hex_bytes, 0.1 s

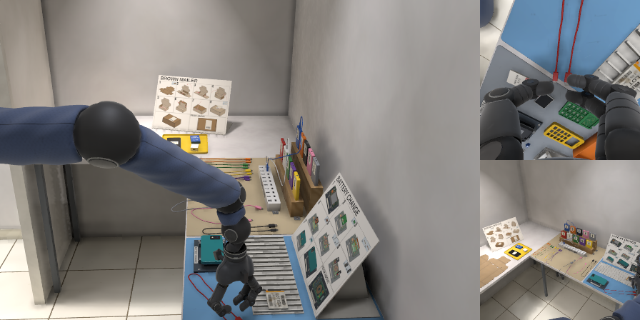R 7 958 1098, 0 100 0, 80 0 60, 19, tips 0 -22 158, 15 20 160, -15 21 160. Base. Camera 1012, 1 42 91, 100 -3 0

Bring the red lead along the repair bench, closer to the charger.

7E37DA8987FE80582BE54800800800800800800800800800800800800
